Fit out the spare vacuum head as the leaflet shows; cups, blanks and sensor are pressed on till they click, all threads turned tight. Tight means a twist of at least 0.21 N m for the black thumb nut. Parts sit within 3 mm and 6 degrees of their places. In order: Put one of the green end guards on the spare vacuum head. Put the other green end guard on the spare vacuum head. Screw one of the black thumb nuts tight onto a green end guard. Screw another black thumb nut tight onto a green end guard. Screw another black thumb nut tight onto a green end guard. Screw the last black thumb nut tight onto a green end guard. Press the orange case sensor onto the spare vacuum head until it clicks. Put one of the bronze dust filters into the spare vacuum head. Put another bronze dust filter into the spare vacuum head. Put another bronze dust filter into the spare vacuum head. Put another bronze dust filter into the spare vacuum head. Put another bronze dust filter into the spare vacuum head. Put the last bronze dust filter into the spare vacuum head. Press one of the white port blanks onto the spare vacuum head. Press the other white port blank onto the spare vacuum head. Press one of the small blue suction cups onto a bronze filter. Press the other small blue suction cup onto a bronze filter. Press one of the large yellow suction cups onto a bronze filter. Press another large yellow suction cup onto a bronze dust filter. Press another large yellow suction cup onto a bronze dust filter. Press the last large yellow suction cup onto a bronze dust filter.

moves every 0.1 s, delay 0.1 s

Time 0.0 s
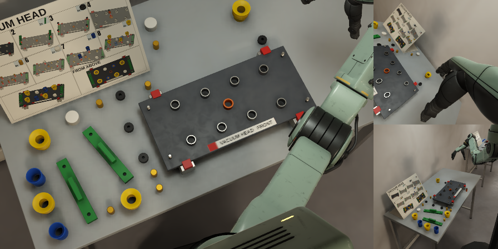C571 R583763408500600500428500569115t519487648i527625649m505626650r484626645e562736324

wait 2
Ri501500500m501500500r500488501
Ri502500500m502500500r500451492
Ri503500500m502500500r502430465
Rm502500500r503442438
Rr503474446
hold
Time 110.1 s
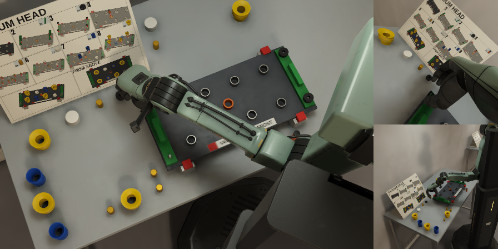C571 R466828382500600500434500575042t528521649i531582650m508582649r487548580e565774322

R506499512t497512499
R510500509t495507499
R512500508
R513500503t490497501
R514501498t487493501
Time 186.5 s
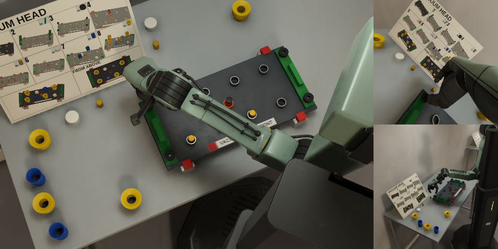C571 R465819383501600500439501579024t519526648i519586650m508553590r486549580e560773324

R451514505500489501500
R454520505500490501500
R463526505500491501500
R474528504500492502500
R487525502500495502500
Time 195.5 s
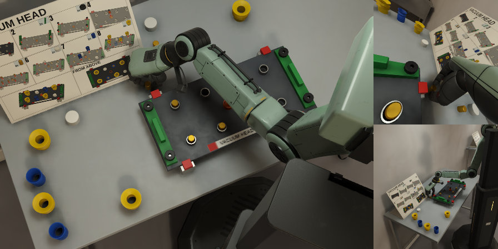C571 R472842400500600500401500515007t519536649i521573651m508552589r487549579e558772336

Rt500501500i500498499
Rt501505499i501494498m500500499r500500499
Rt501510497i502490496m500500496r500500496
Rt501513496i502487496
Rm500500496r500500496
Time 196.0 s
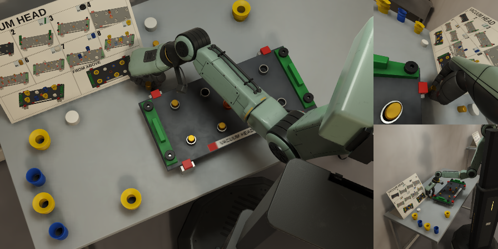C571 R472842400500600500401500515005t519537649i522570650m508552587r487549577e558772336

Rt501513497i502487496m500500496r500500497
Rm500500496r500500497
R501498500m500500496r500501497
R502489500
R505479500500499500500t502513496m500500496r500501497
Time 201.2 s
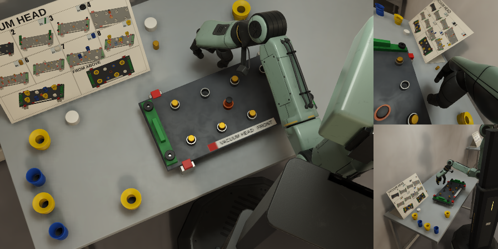C571 R513822411501600499414501551024t520526649i520586650m508552588r487549579e572774321

R468502519501519500500
R468502519501519500500
R468503518501519501500
R469505518501518501500
R470506518501518500500
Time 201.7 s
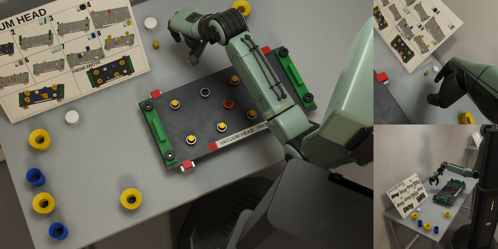C571 R495823421500600499437501578024t520526649i520586650m508552590r487549579e565773331

R470509518501519500500
R471512518501519500500
R474518516501519500500
R478522513501518500500
R486522508501514500500
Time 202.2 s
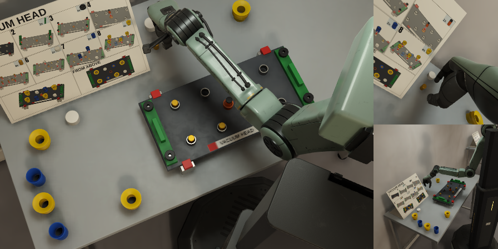C571 R480830431500600499469501595024t520526649i520586650m508552590r487549579e551769342

R494518504501510500500
R499511500
hold
hold
R500505500t500502500
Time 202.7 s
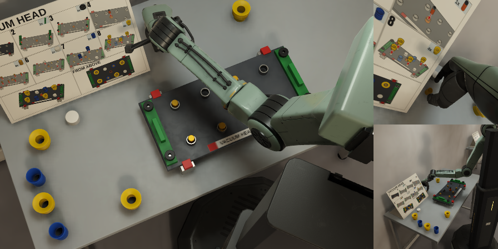C571 R477836432500600500480500598024t520526649i520586650m508552590r487549579e548768343

R500509500t499505500i500496500
R500511500
R500510500t500504500
R501508500t500504500i500497500
R501506500t500504500i500497500
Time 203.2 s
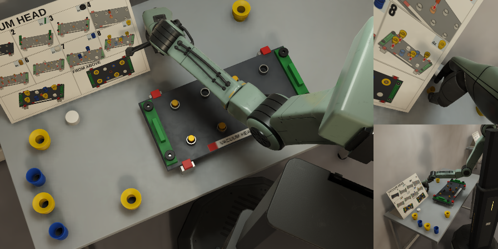C571 R477841432500600500480500598017t519532649i520583650m508552590r487549579e548768344

Rt500504500i500496500
Rt500504500i500496500
Rt500504500i500496500
Rt500504500i500496500
Rt500504500i501496500
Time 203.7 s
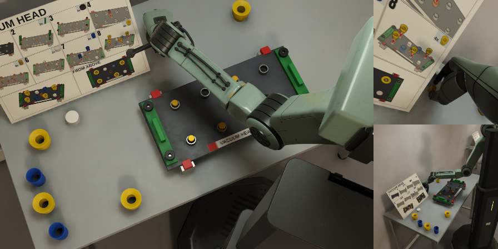C571 R478842432500600500480500598008t520538649i521577650m508552590r487549579e548768344

Rt500504500i501496500
Rt500504500i501496500
Rt500502499i500498499
Rt501507498i501494498m500500497r500500498
Rt501512496i501489497m500499496r500500496
R500498500i501489497
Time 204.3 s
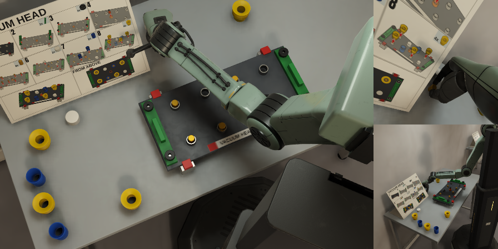C571 R478842432500600500480500598003t520541649i521574650m508552588r487549578e548768344

R502488499500497500500t501512496i502488496m500500496r500500497
R506477498500493500500m500500496r500500497
R516470495500489500500m500500496r500500497
R526469492499486500500i501489497m500500496r500501497
R537473489499484500500m500500496r500501497
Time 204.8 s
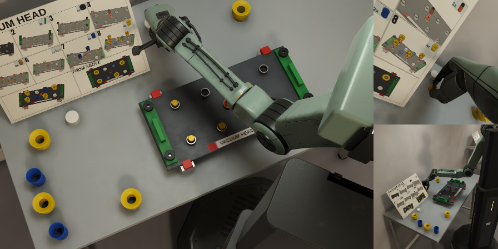C571 R482832431501600500468500595002t520542648i522574650m508552582r487549573e556771339

R545479486499482500500
R549485484499482500500m500501497r500501497
R551489484500482500500
R552493484500482500500
R552495484499482500500m500501498r500501499
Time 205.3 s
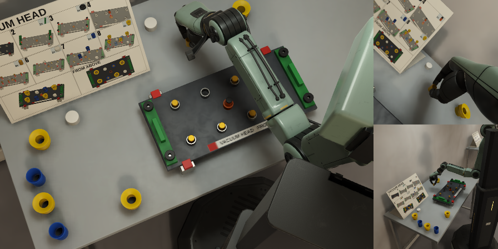C571 R508822422500600501438499579002t520542648i521574650m508553577r486551569e571774324

R553497484499481499500
R553499485499481499500
R552500485499482499500
R552501484499482499500
R549502485499483499500
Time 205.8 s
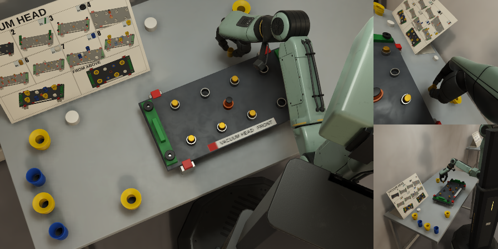C571 R536821413500600501415499553003t520542648i521574650m508554575r486551568e574774316

R545503487499485499500
R533505490498488499500
R521508494498492499500
R510507498
R503503500499499499500
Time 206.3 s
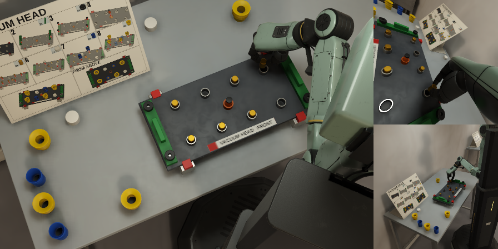C571 R554823407499600501405499533003t520542648i521574650m508554575r486551568e574774317

hold
hold
R500502499
R500504500
R499506500
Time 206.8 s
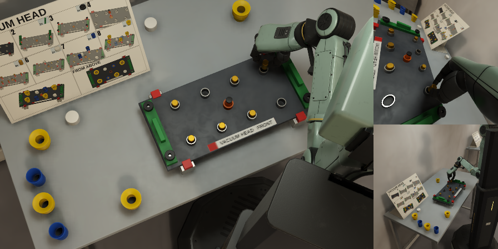C571 R555824407500600500405500532003t520542648i521574650m508554575r486551568e574774317

R499507500
R500508500
R501508500
R500507500
R500505500
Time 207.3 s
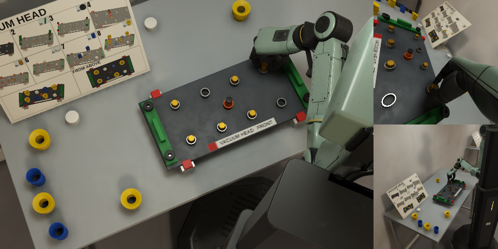C571 R554828407500600500405500532003t520542648i521574650m508554575r486551568e574774317

R500503500
R500502500
hold
hold
R500501500t501508498i502491497
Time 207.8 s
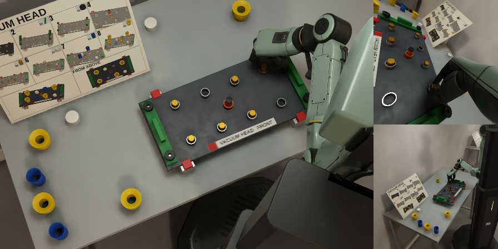C571 R554829407500600500405500532003t520542648i521574650m508554575r486551568e574774317

Rt500503499i500497499
R500501500t500499500i500501500
hold
Ri500501500
Rt500499500i500501500
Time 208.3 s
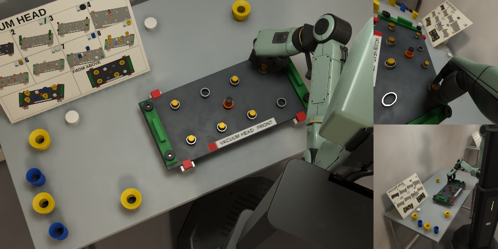C571 R554830407500600500405500532006t520540648i521576650m508554575r486551568e574774317

R500499500t500497500i499503500
R499497501t500491500i499507500m500499503r500499503
R495489503500501500500t500488500i499510500m500499505r500498507
R488482506500503500500t500487500i499511500m500499510r500497508
R475483513500505500500t500488500i499511500m500499509r500499507
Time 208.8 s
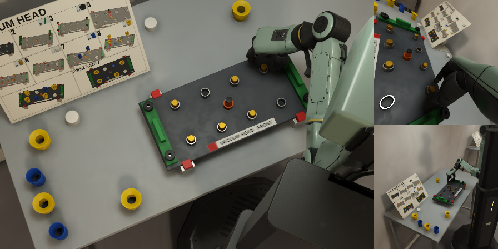C571 R552825409500600500406500534022t519528648i520586650m508552581r487549574e574774318

R463488519500507500500t500489500i500511500m499500507r500499505
R455493523500508500500t500492500i500507500m499500504r500500503
R452496524500508500500i500503500
R452498524501508501500r500500501
R452500525501508501500
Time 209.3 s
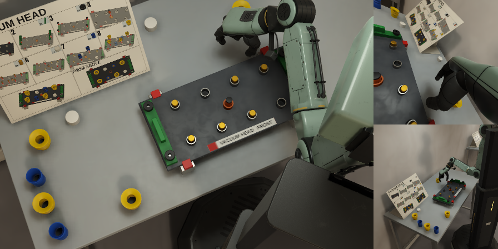C571 R528822421501600499412501547039t519517648i519596650m507552589r487548579e572774327

R451500525501508501500
R451500525501508501500
R452501524501508501500m500500501
R452501524501509501500
R452503524501509501500
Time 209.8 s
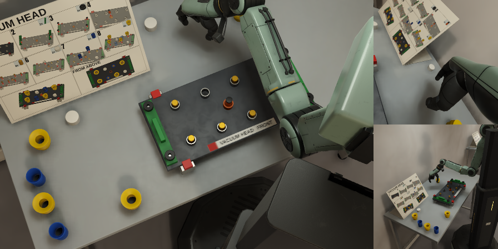C571 R502822435501600499420502561039t519516648i519596650m507552590r487548580e563771343

R452506525501508501500
R453511524501508501500
R455516523501508501500
R463522519502507500500
R472525515502506500500
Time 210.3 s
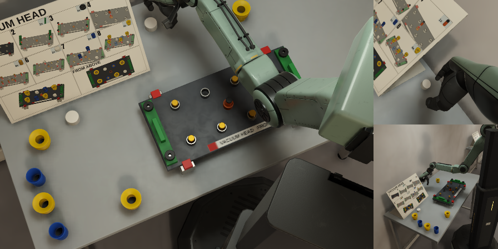C571 R477830448501600499430502572039t519516648i519596650m507552590r487548580e548763358

R485524508501505501500
R494519503501503501500
R500511501
R501503500
hold
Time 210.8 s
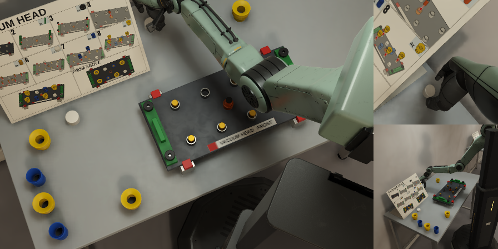C571 R473838450500600499434501575039t519516648i519596650m507552590r487548580e544759362

hold
R500505501500501500500t500502500i500498500
R500510500t500505500i500495500
R500512500i500495500
R501512500t500504500i500495500
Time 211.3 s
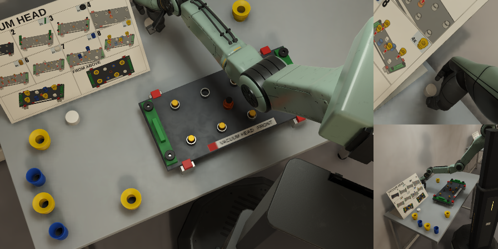C571 R473841450500600499434501575033t519520648i519593650m507552590r487548580e543759363

R501510500t500504500i500495500
R500507500i500495500
R500503500t500503500i500495500
Rt500503500i500495500
Rt500504500i500495500
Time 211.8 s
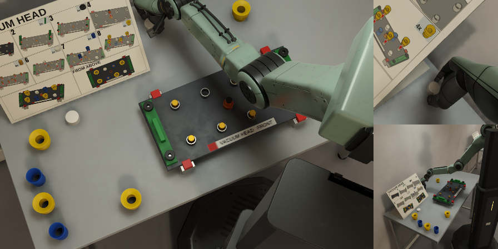C571 R473845450500600499434501575025t519525648i520586650m508552590r487548580e542758364

Ri500495500
R500500500t500504500i500495500
Rt500504500i500495500
Rt500499500i500499500
Rt501509498i502489497m500500498r500500498
Rt501520495i503480494m500500496r500500496
Rt502528492i504473491
